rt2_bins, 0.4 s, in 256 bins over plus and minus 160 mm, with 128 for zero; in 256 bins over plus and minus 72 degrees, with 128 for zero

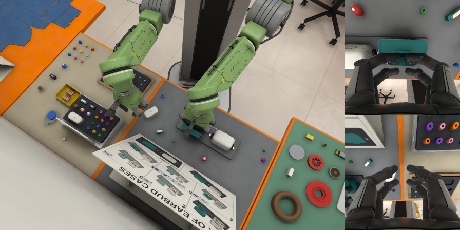R 445 -281 89, 0 0 -100, -42 -91 0, 17, tips 19 -17 146, 18 17 146, -18 16 146, -18 -17 147. L 462 -43 49, -5 2 -100, -43 -90 0, 13, tips 19 14 131, 18 -15 131, -18 -14 130, -18 14 130. Base. Camera 741 -102 853, -35 -4 -94, -11 99 0

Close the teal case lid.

0 128 128 128 128 128 128 219 128 128 128 128 128 128 128 128 128 128 128 128 128 128 128 128 129 128 229 128 128 128 128 128 128 128 128 128 128 128 128 128 128 128
